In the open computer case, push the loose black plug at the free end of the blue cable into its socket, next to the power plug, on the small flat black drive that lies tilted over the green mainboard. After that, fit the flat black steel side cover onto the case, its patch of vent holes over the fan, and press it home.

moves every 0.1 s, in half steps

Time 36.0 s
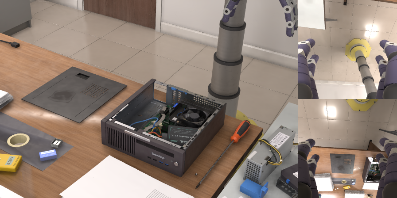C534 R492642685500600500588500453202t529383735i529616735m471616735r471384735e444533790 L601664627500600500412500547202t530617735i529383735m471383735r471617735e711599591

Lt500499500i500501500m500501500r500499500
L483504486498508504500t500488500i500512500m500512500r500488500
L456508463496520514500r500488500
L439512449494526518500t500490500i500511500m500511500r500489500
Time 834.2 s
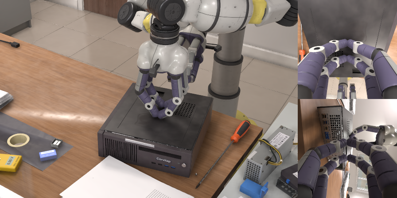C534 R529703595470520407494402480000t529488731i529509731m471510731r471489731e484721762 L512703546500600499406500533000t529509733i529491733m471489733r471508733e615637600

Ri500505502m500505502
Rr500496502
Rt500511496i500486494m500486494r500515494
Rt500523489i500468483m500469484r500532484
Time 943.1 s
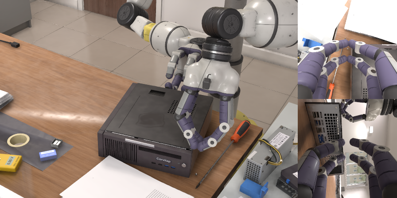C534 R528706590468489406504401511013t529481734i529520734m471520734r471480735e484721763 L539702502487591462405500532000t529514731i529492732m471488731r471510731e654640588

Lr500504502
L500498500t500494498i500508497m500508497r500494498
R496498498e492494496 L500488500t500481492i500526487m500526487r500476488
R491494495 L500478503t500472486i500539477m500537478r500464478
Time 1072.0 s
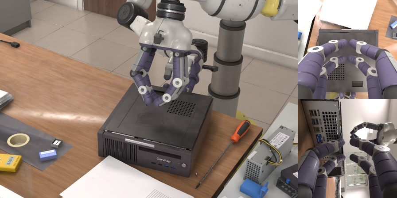C534 R526706587468488406504401511014t530481734i529520734m471520734r471481734e484720762 L508686532487591461405500533000t530515731i529491732m471487732r471511732e631634593

Lt500473487i500537478m500538479r500463479
Lt500481490i500528484m500529484r500471484
Lt500488494i500520490m500521490r500480490
Lt500494497i500512494m500512494r500488494
Lt500500499i500504498m500504498r500496498
Lt500505502i500495502m500496502r500504502
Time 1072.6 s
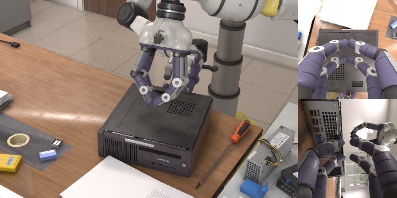C534 R526706587468488406504401511014t530480734i529520734m471520734r471481734e484720762 L508686532487591461405500533000t530514731i529492732m471488731r471510731e631634593

Lm500496502r500504502
Lt500502501i500497502m500498501r500502501
Lt500488495i500517492m500517492r500483492
Lt500476488i500534481m500534482r500467482
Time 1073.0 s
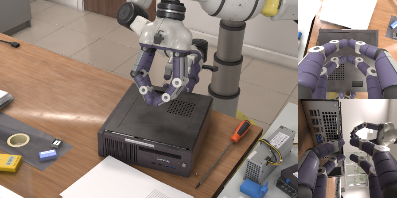C534 R526706587468488406504401511014t530480734i529520734m471520734r471481734e484720762 L508686532486591461405500533000t530513731i529493731m471489731r471509731e631634593

Lt500474487i500536478m500536479r500464479
Lt500481490i500528484m500529484r500471484
Lt500487493i500520489m500521489r500479489
Lt500493497i500512494m500513494r500487494
Lt500499499i500504498m500504498r500495498
Lt500504501i500496502m500497501r500503501
Lt500505502i500495503m500496502r500505502
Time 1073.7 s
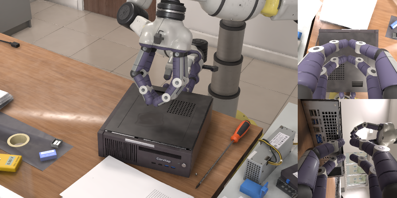C534 R526706587468488406504401511014t530480734i529520734m471520734r471481734e484720762 L508686532486591461405500533000t530515731i529491732m471487732r471511732e631634593

Li500496502
Lt500492498i500510496m500511496r500489496
Lt500479491i500528485m500528486r500471486
Lt500472486i500538477m500538478r500462478
